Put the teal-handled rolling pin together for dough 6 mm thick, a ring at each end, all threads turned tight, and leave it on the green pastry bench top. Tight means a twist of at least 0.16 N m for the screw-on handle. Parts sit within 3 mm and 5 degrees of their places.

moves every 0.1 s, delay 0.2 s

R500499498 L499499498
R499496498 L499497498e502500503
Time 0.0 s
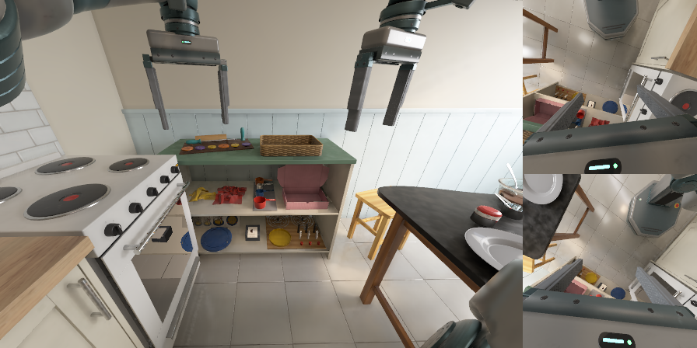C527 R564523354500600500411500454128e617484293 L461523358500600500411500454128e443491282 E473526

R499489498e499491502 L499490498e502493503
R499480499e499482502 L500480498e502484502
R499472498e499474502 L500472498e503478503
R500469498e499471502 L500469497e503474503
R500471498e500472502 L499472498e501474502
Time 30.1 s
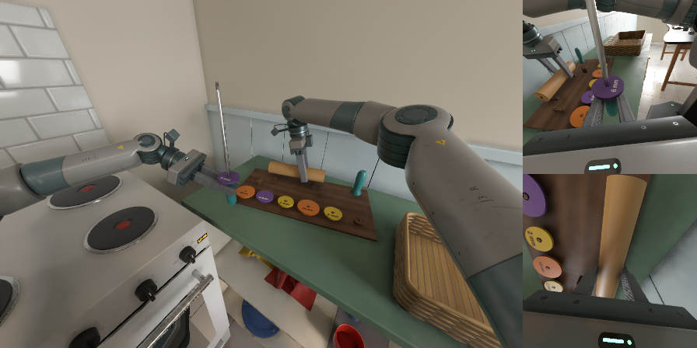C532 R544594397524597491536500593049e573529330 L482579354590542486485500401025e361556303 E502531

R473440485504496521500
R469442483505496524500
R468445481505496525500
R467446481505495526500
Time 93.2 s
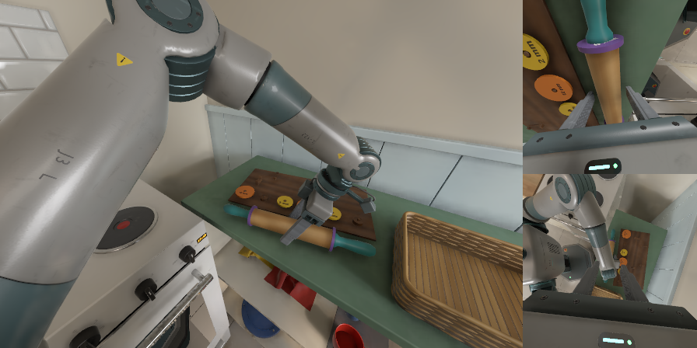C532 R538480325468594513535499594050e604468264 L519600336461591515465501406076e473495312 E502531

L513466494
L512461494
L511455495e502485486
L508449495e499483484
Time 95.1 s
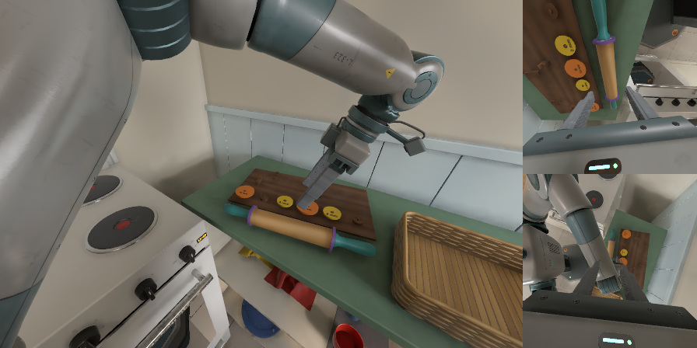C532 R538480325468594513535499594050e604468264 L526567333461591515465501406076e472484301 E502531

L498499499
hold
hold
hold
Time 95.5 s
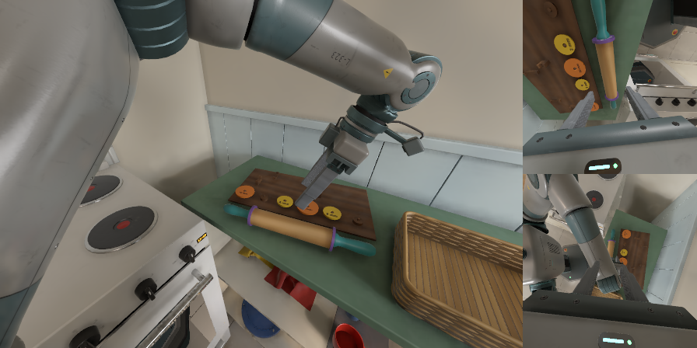C532 R538480325468594513535499594050e604468264 L525567333461591515465501406076e472483302 E502531

hold
hold
hold
hold
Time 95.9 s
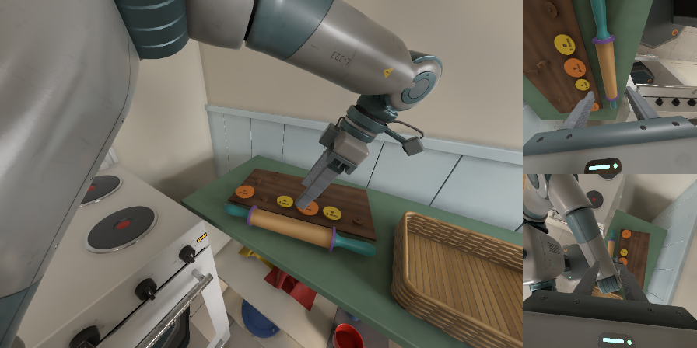C532 R538480325468594513535499594050e604468264 L525567333461591515465501406076e472483302 E502531

hold
hold
hold
hold
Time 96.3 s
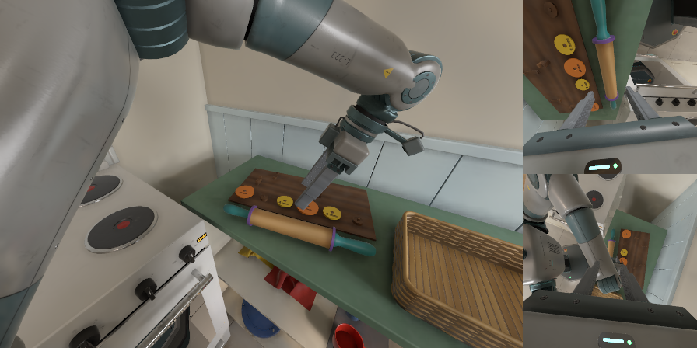C532 R538480325468594513535499594050e604468264 L525567333461591515465501406076e472483302 E502531

done
